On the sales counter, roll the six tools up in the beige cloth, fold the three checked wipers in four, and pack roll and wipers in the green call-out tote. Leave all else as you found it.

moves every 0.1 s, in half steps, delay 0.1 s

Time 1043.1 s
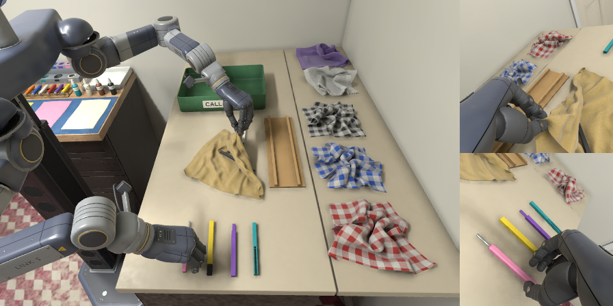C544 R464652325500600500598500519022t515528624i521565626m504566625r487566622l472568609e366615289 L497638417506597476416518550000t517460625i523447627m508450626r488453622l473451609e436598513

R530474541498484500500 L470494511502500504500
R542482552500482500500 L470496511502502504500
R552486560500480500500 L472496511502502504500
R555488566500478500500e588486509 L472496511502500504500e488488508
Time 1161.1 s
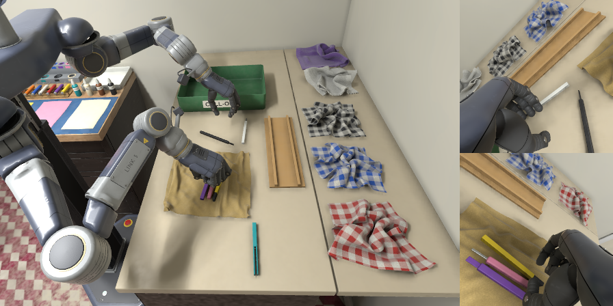C544 R479650376500600500599500488011t518528606i518565608m506544574r490540566l478540559e423618309 L485642444499600500402499518031t515476625i521431625m504430625r488430621l472428609e429600521

R541490430500494500500e467494473
R543490432e471490475
R543490432500496498500e475492479
R541490432498494498500e477492481
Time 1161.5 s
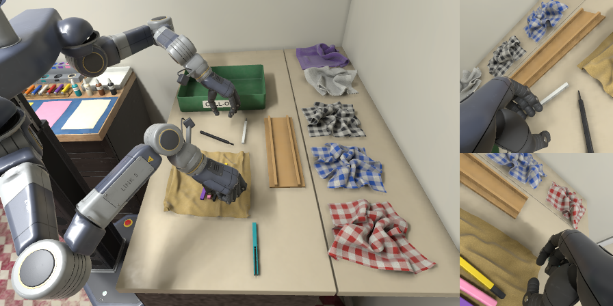C544 R489648360500600500600500491011t518528606i518565608m506544574r490540566l478540559e416617302 L485642443499600500402499518031t515476625i521431625m504430625r488430621l472428609e429600521

R541492432500494500500
R539492433500494500500
R534498439
R530504449500496498500
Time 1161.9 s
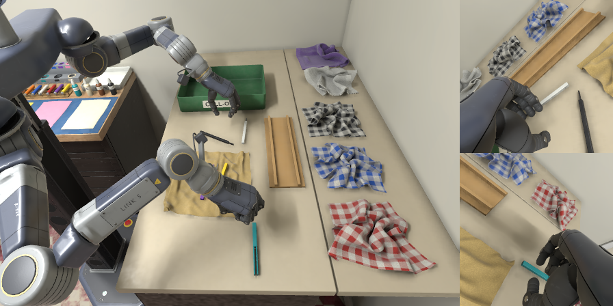C544 R499647343500600500600500496011t518528606i518565608m506544574r490540566l478540559e411616299 L485642443499600500402499518031t515476625i521431625m504430625r488430621l472428609e429600521

R522514459
R517520467
R513520476
R507520482e500502500
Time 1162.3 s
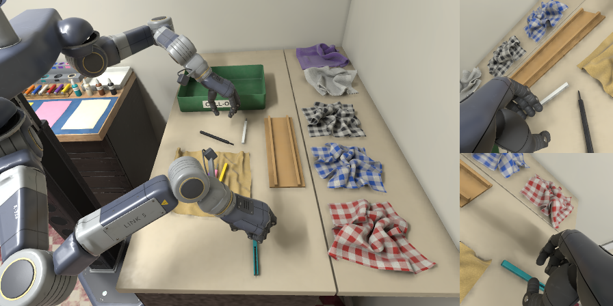C544 R503650336500600500600500497011t518528606i518565608m506544574r490540566l478540559e410617299 L485642443499600500402499518031t515476625i521431625m504430625r488430621l472428609e429600521

R504514488
R502506492
hold
R498500500
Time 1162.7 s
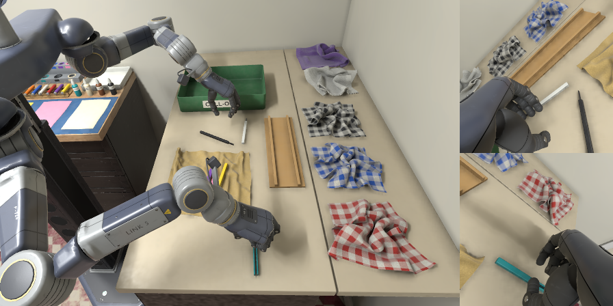C544 R505653334500600500600500497011t518528606i518565608m506544574r490540566l478540559e410618298 L485642443499600500402499518031t515476625i521431625m504430625r488430621l472428609e429600521

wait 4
R498498502
hold
R498498502
hold
hold
R498502502
R498506502
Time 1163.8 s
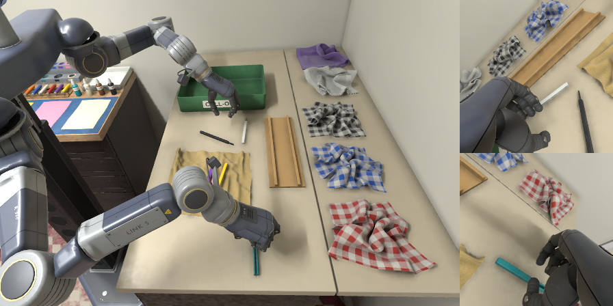C544 R505653334500600500600500497011t518528606i518565608m506544574r490540566l478540559e410618299 L485642443499600500402499518031t515476625i521431625m504430625r488430621l472428609e429600521

R498510500
R498514500
R496520500
R496524500
